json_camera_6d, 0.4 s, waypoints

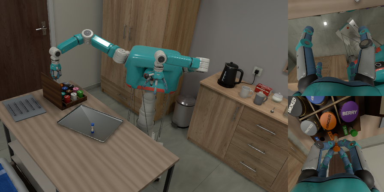R -703 -149 1935, -16 84 52, -95 -28 16, 14, tips 0 -13 123, 14 0 123, 0 14 123, -13 0 123. L 75 -56 1593, -12 85 52, -99 -15 3, 126, tips 0 73 123, 73 0 123, 0 -73 123, -73 0 123. Base. Camera 1071, 12 -85 -51
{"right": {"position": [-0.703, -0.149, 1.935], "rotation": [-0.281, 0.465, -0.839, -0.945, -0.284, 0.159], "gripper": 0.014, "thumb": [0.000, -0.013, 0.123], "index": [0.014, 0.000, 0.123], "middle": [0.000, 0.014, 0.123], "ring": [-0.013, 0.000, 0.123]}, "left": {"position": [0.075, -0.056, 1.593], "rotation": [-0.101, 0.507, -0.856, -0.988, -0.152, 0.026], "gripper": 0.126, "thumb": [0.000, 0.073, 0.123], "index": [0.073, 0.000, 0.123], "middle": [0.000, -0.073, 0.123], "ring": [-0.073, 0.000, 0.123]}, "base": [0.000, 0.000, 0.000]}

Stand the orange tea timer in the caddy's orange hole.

{"right": {"position": [-0.704, -0.144, 1.939], "rotation": [-0.281, 0.465, -0.839, -0.946, -0.284, 0.159], "gripper": 0.000, "thumb": [0.000, -0.004, 0.118], "index": [0.000, 0.000, 0.116], "middle": [0.000, 0.001, 0.116], "ring": [0.001, 0.000, 0.116]}, "left": {"position": [0.075, -0.056, 1.593], "rotation": [-0.101, 0.507, -0.856, -0.988, -0.151, 0.026], "gripper": 0.126, "thumb": [0.000, 0.073, 0.123], "index": [0.073, 0.000, 0.123], "middle": [0.000, -0.073, 0.123], "ring": [-0.073, 0.000, 0.123]}, "base": [0.000, 0.000, 0.000]}
